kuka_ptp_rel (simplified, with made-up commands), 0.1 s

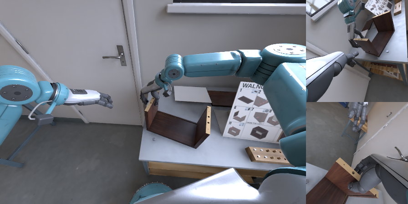R joints 103 42 -101 109 82 -51 18, 491 -106 943, -7 -7 -100, 61 79 -10, 36, tips 15 21 125, 21 72 125, 5 72 125. L joints 60 39 -38 121 71 -88 5, 449 123 995, -1 0 -100, -54 84 1, 0, tips 54 -91 85, 15 -104 124, 3 -105 125. Torso joints 279. Base. Head -16 48. Camera 155 -22 1332, 64 -18 -74, -27 -96 0

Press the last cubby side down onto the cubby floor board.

R: GRIP(36.2)
L: SET_thumb({thumb_x 14.0, thumb_y -10.0, thumb_z 2.1})
L: SET_index({index_x 0.1, index_y -5.8, index_z -1.9})
L: SET_middle({middle_x 0.2, middle_y -3.8, middle_z 0.1})
